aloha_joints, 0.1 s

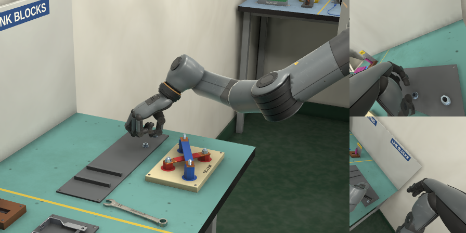R joints 74 72 -28 109 -102 102 -132, 495 -156 453, 0 0 -100, 100 0 0, 96, tips 17 -13 122, 29 106 124, 6 107 125, -18 107 121. L joints 52 26 -70 81 20 -80 94, 646 47 34, 1 1 -100, -92 -40 -1, 8, tips 17 -29 108, 26 -64 109, 6 -44 75, -13 -40 67. Torso joints 725. Camera 445 1500 719, 8 -92 -39, -100 -9 2
[0.908, 0.459, -1.221, 1.415, 0.351, -1.390, 1.641, 0.09, 0.017, -0.029, 0.108, 0.026, -0.064, 0.109, 0.006, -0.044, 0.075, -0.013, -0.040, 0.067, 1.289, 1.249, -0.493, 1.907, -1.788, 1.783, -2.304, 1.00, 0.017, -0.013, 0.122, 0.029, 0.106, 0.124, 0.006, 0.107, 0.125, -0.018, 0.107, 0.121, 0.725]

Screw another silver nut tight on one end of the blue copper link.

[0.900, 0.453, -1.226, 1.404, 0.338, -1.380, 1.655, 0.09, 0.017, -0.029, 0.108, 0.025, -0.065, 0.109, 0.006, -0.044, 0.075, -0.013, -0.040, 0.067, 1.287, 1.250, -0.492, 1.906, -1.788, 1.782, -2.305, 1.00, 0.017, -0.013, 0.122, 0.029, 0.106, 0.124, 0.006, 0.107, 0.125, -0.018, 0.107, 0.121, 0.725]
